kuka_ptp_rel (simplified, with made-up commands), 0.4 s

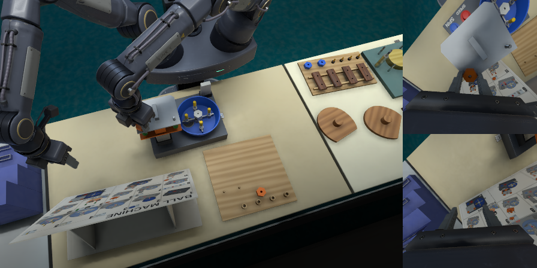R joints 36 26 9 75 -23 70 6, 455 -502 226, 0 0 -100, 47 88 0, 60. L joints -55 70 1 46 -12 81 14, 404 -272 229, 0 -1 -100, 71 70 0, 33. Torso joints 511. Base. Camera 781 -185 913, -40 11 -91, 27 96 0

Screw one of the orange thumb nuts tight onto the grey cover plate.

L: PTP_REL {A1 3.28, A2 0.46, A3 8.66, A4 -0.24, A5 -7.73, A6 1.22, A7 -46.94}
L: GRIP(27.3)
